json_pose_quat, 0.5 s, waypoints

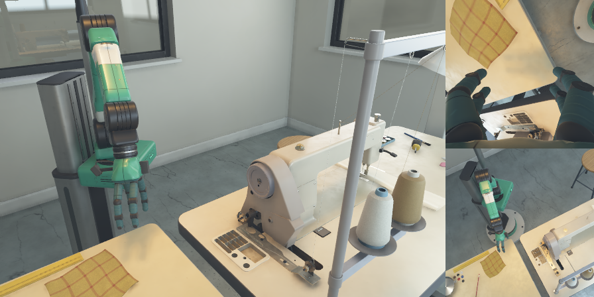R 304 -415 82, 13 -30 -95, -18 93 -32, 112, tips 18 -64 147, 18 64 147, -18 64 147, -18 -64 147. Camera 642 -1097 601, -14 90 -42, 99 15 -1
{"arm": {"position": [0.304, -0.415, 0.082], "rotation": [0.049, -0.101, 0.981, -0.156], "gripper": 0.112, "thumb": [0.018, -0.064, 0.147], "index": [0.018, 0.064, 0.147], "middle": [-0.018, 0.064, 0.147], "ring": [-0.018, -0.064, 0.147]}}

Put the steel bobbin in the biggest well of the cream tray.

{"arm": {"position": [0.377, -0.403, 0.082], "rotation": [0.135, -0.199, 0.929, -0.282], "gripper": 0.088, "thumb": [0.018, -0.050, 0.147], "index": [0.018, 0.054, 0.147], "middle": [-0.018, 0.054, 0.147], "ring": [-0.018, -0.053, 0.147]}}
